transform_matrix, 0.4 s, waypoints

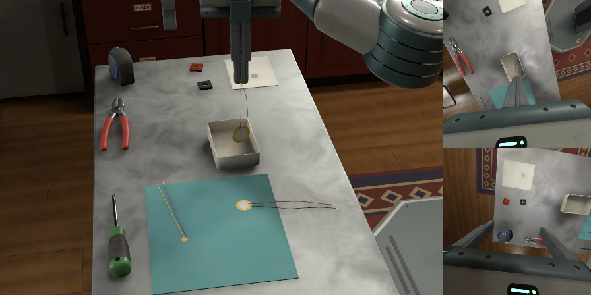R 733 -104 179, 0 0 -100, 0 100 0, 128. L 625 171 171, 0 0 -100, -99 17 0, 1. Camera 790 1270 813, -9 -81 -58, -99 13 -3
right matrix: -1.000 0.001 -0.001 0.733 0.001 1.000 -0.002 -0.104 0.001 -0.002 -1.000 0.179; gripper: 0.128
left matrix: -0.172 -0.985 0.001 0.625 -0.985 0.172 -0.004 0.171 0.004 -0.001 -1.000 0.171; gripper: 0.001

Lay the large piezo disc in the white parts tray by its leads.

right matrix: -1.000 0.001 0.000 0.733 0.001 1.000 -0.001 -0.103 0.000 -0.001 -1.000 0.179
left matrix: -0.175 -0.985 0.003 0.625 -0.985 0.175 0.005 0.172 -0.005 -0.002 -1.000 0.161; gripper: 0.002
